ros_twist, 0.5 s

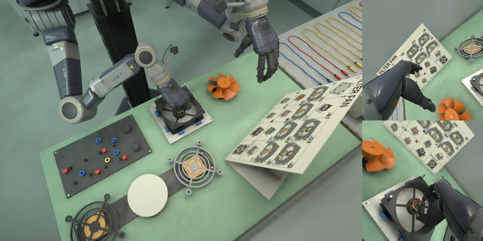R 441 40 54, -1 0 -100, 93 36 -1, 6, tips 18 32 106, 18 61 108, 7 45 63, -10 42 56, -22 42 51. L 527 244 241, 0 0 -100, -100 0 0, 96, tips 15 12 123, 21 -106 124, 4 -106 125, -13 -107 122, -28 -104 102. Base. Camera 785 -153 680, -40 24 -88, 51 86 0

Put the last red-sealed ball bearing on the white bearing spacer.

right_twist: {linear: {x: 0.001, y: 0.007, z: -0.017}, angular: {x: 0.00, y: 0.00, z: -0.01}}
right_gripper: {position: 0.000}
right_thumb: {thumb_x: 0.000, thumb_y: 0.000, thumb_z: 0.000}
right_index: {index_x: 0.000, index_y: 0.000, index_z: 0.000}
right_middle: {middle_x: 0.000, middle_y: 0.000, middle_z: 0.000}
right_ring: {ring_x: 0.000, ring_y: 0.000, ring_z: 0.000}
right_little: {little_x: 0.000, little_y: 0.000, little_z: 0.000}
left_twist: {linear: {x: 0.000, y: 0.000, z: 0.000}, angular: {x: 0.00, y: 0.00, z: 0.00}}
left_gripper: {position: 0.096}
left_thumb: {thumb_x: 0.000, thumb_y: 0.000, thumb_z: 0.000}
left_index: {index_x: 0.000, index_y: 0.000, index_z: 0.000}
left_middle: {middle_x: 0.000, middle_y: 0.000, middle_z: 0.000}
left_ring: {ring_x: 0.000, ring_y: 0.000, ring_z: 0.000}
left_little: {little_x: 0.000, little_y: 0.000, little_z: 0.000}
cmd_vel: {linear: {x: 0.000, y: 0.000}, angular: {z: 0.000}}
